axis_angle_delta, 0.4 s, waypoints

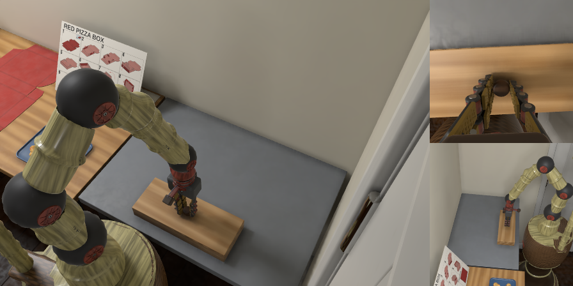R 328 -143 79, -1 -1 -100, -16 -99 1, 28. Base. Camera -272 -452 1253, 59 21 -78, 34 -94 0

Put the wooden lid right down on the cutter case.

position: 0.0 0.0 0.0; gripper: 4.4
base: 0.0 0.0 0.0
